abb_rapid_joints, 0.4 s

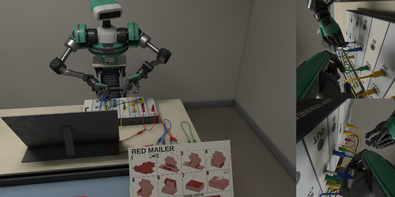R joints 50 36 -61 97 34 -24 -47, 614 -23 110, 88 4 -47, -1 100 6, 2, tips 17 34 106, 18 57 108, 6 45 63, -10 43 56, -22 42 51. L joints 54 49 -49 94 91 -44 -93, 612 141 153, 75 -13 -65, 16 99 -1, 14, tips 17 -26 106, 17 -67 107, 6 -43 74, -10 -40 66, -22 -39 60. Torso joints 265. Base. Camera 2093 75 924, -87 11 -48, 12 99 0
T_ROB_R: MoveAbsJ [49.9,36.5,-61.1,97.3,33.9,-23.5,-47.1], vmax, fine, tool0;
T_ROB_R: g_MoveTo 2.2;
T_ROB_R: Set_thumb [17.2,33.9,106.4];
T_ROB_R: Set_index [18.4,57.4,108.0];
T_ROB_R: Set_middle [6.4,44.8,62.7];
T_ROB_R: Set_ring [-9.8,42.6,55.6];
T_ROB_R: Set_little [-22.0,41.9,50.6];
T_ROB_L: MoveAbsJ [53.7,49.1,-49.1,94.2,90.5,-43.6,-93.0], vmax, fine, tool0;
T_ROB_L: g_MoveTo 14.2;
T_ROB_L: Set_thumb [17.1,-26.1,106.0];
T_ROB_L: Set_index [17.4,-67.2,107.5];
T_ROB_L: Set_middle [6.3,-43.3,73.9];
T_ROB_L: Set_ring [-10.1,-40.3,65.9];
T_ROB_L: Set_little [-21.6,-38.8,60.1];
Set_torso [265.4];
Set_base [0.0,0.0,0.0];

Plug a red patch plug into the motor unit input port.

T_ROB_R: MoveAbsJ [49.3,36.1,-61.3,96.3,33.4,-22.5,-47.3], vmax, fine, tool0;
T_ROB_R: g_MoveTo 0.6;
T_ROB_R: Set_thumb [17.7,39.1,104.1];
T_ROB_R: Set_index [19.0,52.1,105.5];
T_ROB_R: Set_middle [6.4,44.3,63.1];
T_ROB_R: Set_ring [-10.0,42.5,55.6];
T_ROB_R: Set_little [-21.4,41.3,51.1];
T_ROB_L: g_MoveTo 14.0;
T_ROB_L: Set_thumb [17.1,-26.0,106.0];
T_ROB_L: Set_index [17.3,-67.2,107.5];
T_ROB_L: Set_middle [6.3,-43.6,74.5];
T_ROB_L: Set_ring [-10.2,-40.2,65.9];
T_ROB_L: Set_little [-21.0,-39.0,59.9];
Set_base [0.1,-0.2,0.0];
